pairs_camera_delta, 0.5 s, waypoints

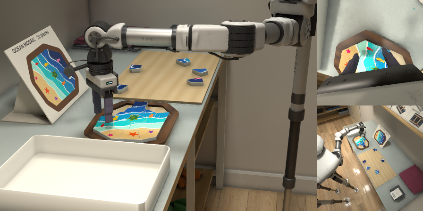R -154 22 1470, 2 93 37, -48 -32 82, 68. Base. Camera 626, -2 -93 -37

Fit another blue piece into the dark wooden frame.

position x=+70 y=-70 z=+155 rotation rx=+0.2 ry=+10.2 rz=+3.4 grip=+13 | base forward=+0 left=+0 turn_left=+0.0
